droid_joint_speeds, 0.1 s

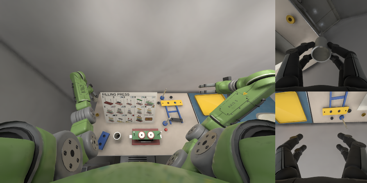R joints 49 -17 79 75 141 152 -7, 440 -459 1198, 50 0 -87, 0 100 0, 95, tips 18 -57 147, 18 53 147, -18 54 147, -18 -53 147. L joints 25 15 39 45 138 122 -17, 544 411 952, 0 0 -100, 64 77 1, 31, tips 19 23 146, 18 -24 146, -18 -24 146, -18 25 146. Torso joints 840. Base. Camera 104 0 1675, 56 0 -83, -1 -100 0

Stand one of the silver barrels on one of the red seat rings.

[0.00, 0.00, 0.00, 0.00, 0.00, 0.00, 0.00, 0.38, 0.000, 0.032, 0.002, 0.000, -0.034, 0.002, 0.000, -0.023, 0.002, 0.000, 0.036, 0.002, 0.10, -0.13, 0.15, 0.06, -0.08, 0.13, -0.18, 0.87, 0.000, 0.000, 0.000, 0.000, 0.000, 0.000, 0.000, 0.000, 0.000, 0.000, 0.000, 0.000, 0.000, 0.000, 0.000, 0.00]
